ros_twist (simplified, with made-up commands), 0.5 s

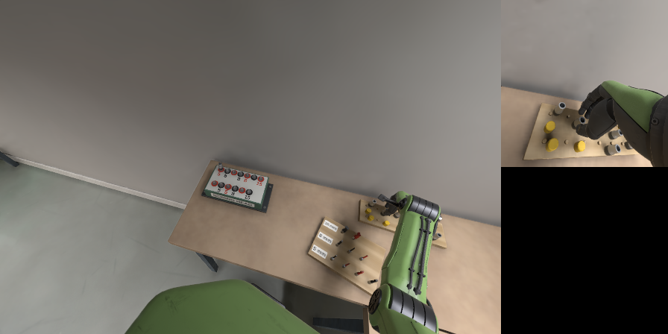R 659 -237 62, 3 0 -100, 98 -20 3, 19, tips 15 30 125, 23 63 125, 6 64 125, -10 41 66. Base. Head 32 53. Camera 113 39 750, 51 32 -80, 53 -85 0

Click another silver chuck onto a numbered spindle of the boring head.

twist: {linear: {x: 0.000, y: 0.000, z: -0.020}, angular: {x: 0.00, y: 0.00, z: 0.00}}
gripper: {position: 0.017}
thumb: {thumb_x: 0.000, thumb_y: 0.005, thumb_z: 0.001}
index: {index_x: 0.000, index_y: -0.005, index_z: 0.001}
middle: {middle_x: 0.000, middle_y: -0.005, middle_z: -0.001}
ring: {ring_x: 0.000, ring_y: 0.000, ring_z: 0.000}
cmd_vel: {linear: {x: 0.000, y: 0.000}, angular: {z: 0.000}}
head: {pan: 0.00, tilt: 0.00}
